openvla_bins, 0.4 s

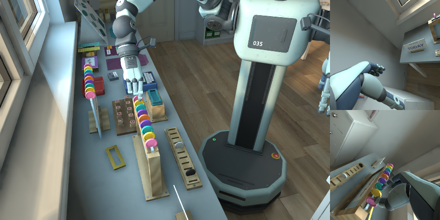R -81 -48 764, 4 82 57, 21 56 -80, 14, tips 13 21 104, 13 58 105, 5 37 62, -9 34 55. L 348 -29 546, 3 79 62, 39 -58 72, 81, tips 13 10 103, 18 -89 104, 3 -89 105, -11 -90 102. Base. Camera 1395, -3 -79 -62

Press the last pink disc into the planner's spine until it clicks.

128 132 132 128 128 128 45 128 128 128 128 128 128 128 128 128 128 128 128 128 128 128 128 128 128 255 128 128 128 128 128 128 128 128 128 128 128 128 128 128 128
